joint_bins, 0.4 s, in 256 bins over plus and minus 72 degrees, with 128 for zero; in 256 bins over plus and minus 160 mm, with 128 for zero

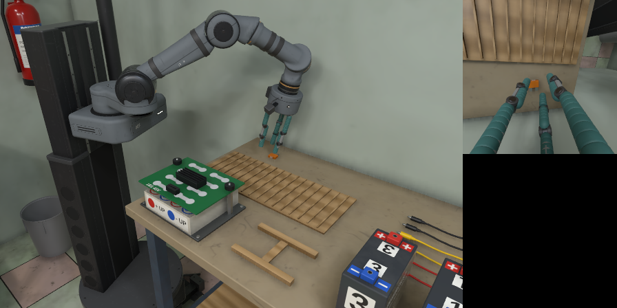R joints 23 -51 51 69 -16 84 -117, 545 162 48, -24 2 -97, -86 -46 20, 44. Torso joints 751. Base. Camera 816 -867 563, -33 82 -46, 93 37 0

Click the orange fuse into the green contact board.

140 109 119 145 129 101 89 87 128 128 128 128
